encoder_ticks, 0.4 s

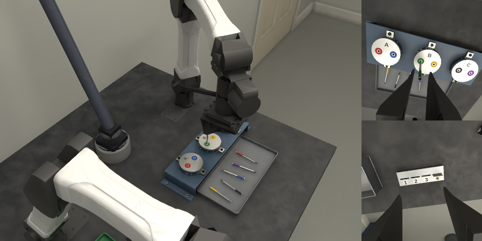R joints 0 28 71 84 89 0, 399 -294 118, -4 2 -100, 0 100 2, 75. L joints 37 2 103 74 89 37, 241 127 117, 0 -1 -100, 1 100 -1, 26. Camera 529 -473 780, -38 61 -69, 85 53 0
2051,2363,2860,2998,3056,2053,75,2472,2075,3220,2894,3066,2465,26

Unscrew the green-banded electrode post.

2051,2363,2860,2998,3056,2053,75,2545,2099,3190,2898,3066,1996,26
